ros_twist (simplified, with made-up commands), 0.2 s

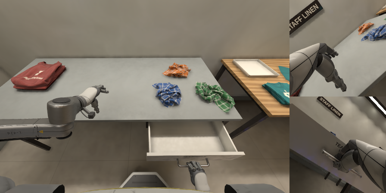R 251 -270 685, 72 1 -70, 70 1 72, 0, tips 17 43 133, 26 54 134, 6 51 134, -12 55 131. L 510 235 977, 33 -7 -94, -92 19 -34, 104, tips 9 10 133, 25 -110 136, 6 -113 135, -12 -113 131. Base. Head 0 49. Camera 132 0 1446, 66 0 -75, 0 -100 0

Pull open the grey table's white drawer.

right_twist: {linear: {x: -0.102, y: -0.001, z: 0.001}, angular: {x: 0.00, y: 0.00, z: 0.00}}
right_gripper: {position: 0.000}
right_thumb: {thumb_x: 0.000, thumb_y: 0.000, thumb_z: 0.000}
right_index: {index_x: 0.000, index_y: 0.000, index_z: 0.000}
right_middle: {middle_x: 0.000, middle_y: 0.000, middle_z: 0.000}
right_ring: {ring_x: 0.000, ring_y: 0.000, ring_z: 0.000}
left_twist: {linear: {x: 0.000, y: 0.000, z: 0.000}, angular: {x: 0.00, y: 0.00, z: 0.00}}
left_gripper: {position: 0.104}
left_thumb: {thumb_x: 0.000, thumb_y: 0.000, thumb_z: 0.000}
left_index: {index_x: 0.000, index_y: 0.000, index_z: 0.000}
left_middle: {middle_x: 0.000, middle_y: 0.000, middle_z: 0.000}
left_ring: {ring_x: 0.000, ring_y: 0.000, ring_z: 0.000}
cmd_vel: {linear: {x: 0.000, y: 0.000}, angular: {z: 0.00}}
head: {pan: 0.00, tilt: 0.00}
